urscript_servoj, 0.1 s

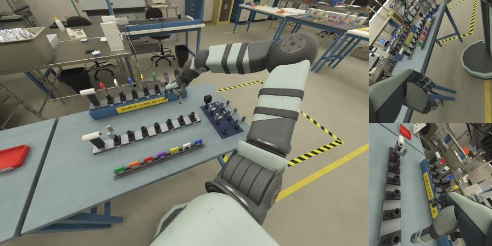R joints 157 48 14 104 28 -19 -59, 523 -329 192, -1 0 -100, 93 36 -1, 73, tips 12 -3 104, 20 82 105, 5 82 105, -9 34 56. L joints 157 26 -90 115 -65 -47 -100, 197 482 159, -8 9 -99, -61 79 12, 30, tips 13 -18 104, 17 -60 105, 3 -60 105, -11 -61 103. Torso joints 714. Base. Head -41 50. Camera 111 -50 602, 48 -42 -77, -66 -76 0
servoj([2.7395, 0.8422, 0.2420, 1.8079, 0.4807, -0.3241, -1.0336]) # right
rq_move(24) # right
set_thumb([0.012, -0.003, 0.104]) # right
set_index([0.020, 0.082, 0.105]) # right
set_middle([0.005, 0.082, 0.105]) # right
set_ring([-0.009, 0.034, 0.056]) # right
servoj([2.7412, 0.4596, -1.5622, 2.0104, -1.1310, -0.8238, -1.7471]) # left
rq_move(161) # left
set_thumb([0.013, -0.018, 0.104]) # left
set_index([0.017, -0.060, 0.105]) # left
set_middle([0.003, -0.060, 0.105]) # left
set_ring([-0.011, -0.061, 0.103]) # left
set_torso([0.714])
set_base([0.000, 0.000, 0.0000])
set_head([-0.7144, 0.8796])

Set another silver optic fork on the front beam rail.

rq_move(18) # right
set_thumb([0.012, -0.005, 0.104]) # right
set_index([0.019, 0.084, 0.105]) # right
set_middle([0.005, 0.083, 0.105]) # right
set_ring([-0.009, 0.033, 0.063]) # right
rq_move(162) # left
set_thumb([0.012, -0.018, 0.104]) # left
set_middle([0.003, -0.061, 0.106]) # left
set_ring([-0.011, -0.061, 0.102]) # left
set_base([0.000, 0.000, 0.0005])
